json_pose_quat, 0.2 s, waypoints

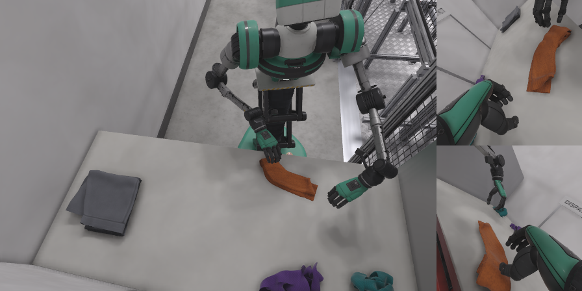R 405 -111 919, 47 17 -87, 80 34 50, 39, tips 15 20 125, 21 73 125, 4 73 125, -13 74 121, -28 76 109. L 618 114 930, 12 -3 -99, -23 97 -6, 34, tips 15 -22 124, 21 -71 125, 4 -71 125, -13 -72 122, -28 -74 109. Base. Camera 908 -317 1950, -49 -4 -87, 5 100 -8
{"right": {"position": [0.405, -0.111, 0.919], "rotation": [0.151, 0.534, 0.805, 0.208], "gripper": 0.039, "thumb": [0.015, 0.020, 0.125], "index": [0.021, 0.073, 0.125], "middle": [0.004, 0.073, 0.125], "ring": [-0.013, 0.074, 0.121], "little": [-0.028, 0.076, 0.109]}, "left": {"position": [0.618, 0.114, 0.930], "rotation": [0.059, -0.118, 0.991, -0.022], "gripper": 0.034, "thumb": [0.015, -0.022, 0.124], "index": [0.021, -0.071, 0.125], "middle": [0.004, -0.071, 0.125], "ring": [-0.013, -0.072, 0.122], "little": [-0.028, -0.074, 0.109]}, "base": [0.000, 0.000, 0.000]}

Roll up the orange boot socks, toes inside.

{"right": {"position": [0.422, -0.103, 0.919], "rotation": [0.115, 0.524, 0.828, 0.163], "gripper": 0.038, "thumb": [0.015, 0.020, 0.124], "index": [0.021, 0.074, 0.125], "middle": [0.004, 0.074, 0.125], "ring": [-0.013, 0.073, 0.122], "little": [-0.027, 0.076, 0.109]}, "left": {"index": [0.021, -0.072, 0.125], "middle": [0.004, -0.072, 0.125]}}
